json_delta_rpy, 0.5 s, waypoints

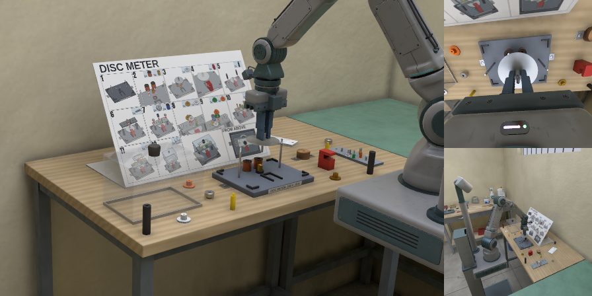R 489 150 123, 0 0 -100, 0 -100 0, 13. Base. Camera -737 1323 631, 73 -61 -31, -63 -78 5

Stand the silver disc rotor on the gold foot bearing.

{"arm": {"position": {"x": -2.5, "y": 4.8, "z": -27.5}, "rotation": {"roll": 0.2, "pitch": 0.1, "yaw": 0.0}, "grip": 0.08}}
